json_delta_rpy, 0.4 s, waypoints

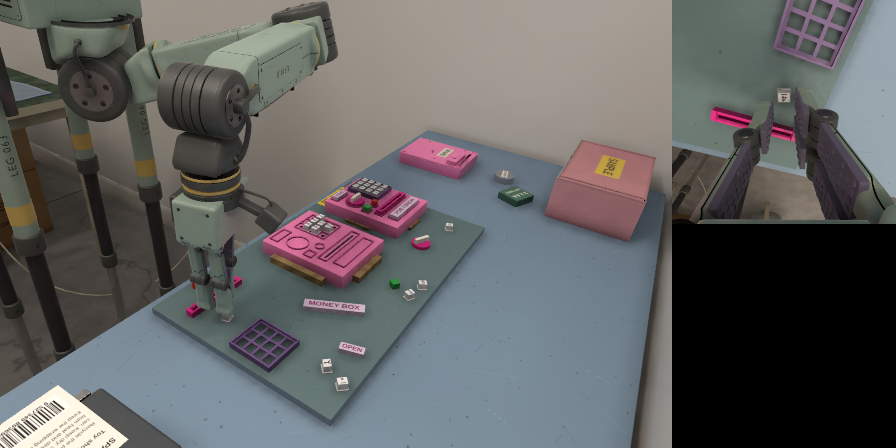R 648 -152 55, 0 0 -100, 29 -96 0, 18. Base. Camera 1010 -476 451, -45 73 -52, 83 55 6

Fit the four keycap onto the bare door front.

{"arm": {"position": {"x": 0.0, "y": 0.0, "z": -20.0}, "rotation": {"roll": 0.4, "pitch": 0.0, "yaw": 0.4}}}
